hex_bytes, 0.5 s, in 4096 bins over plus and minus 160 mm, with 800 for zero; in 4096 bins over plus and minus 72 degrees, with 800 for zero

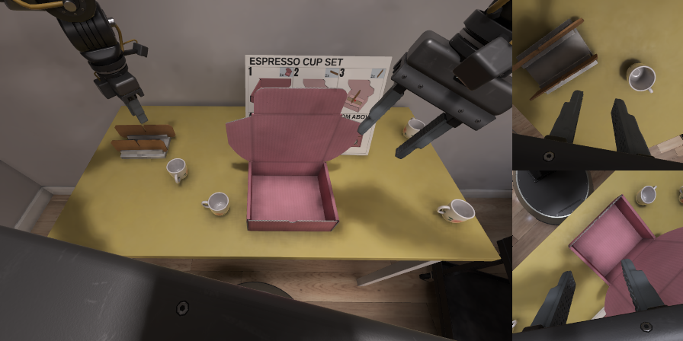R 190 232 222, -30 95 0, -83 -26 50, 54. L -315 385 453, 1 100 0, 72 -1 -70, 34. Base. Camera 582, 0 82 57, 100 0 0

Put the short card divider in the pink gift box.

7498A88EB66E95B9FFBF852242EA3D8017FCB8BC3A800800800
